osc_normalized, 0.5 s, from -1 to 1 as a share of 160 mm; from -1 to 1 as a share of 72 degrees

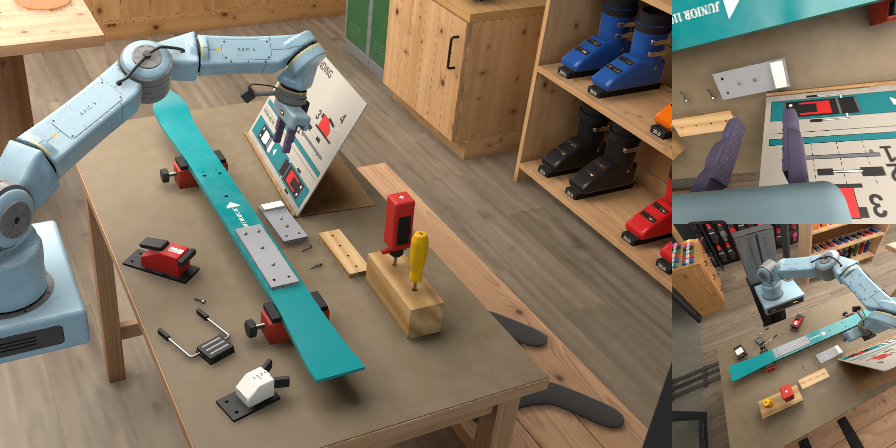R 666 194 181, -26 0 -97, -1 100 0, 40. Base. Camera 36 -1384 1069, 37 75 -55, 91 -41 5

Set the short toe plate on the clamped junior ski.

[0.008, -0.020, -0.024, -0.004, -0.037, -0.049, -0.28, 0.000, 0.000, 0.000]
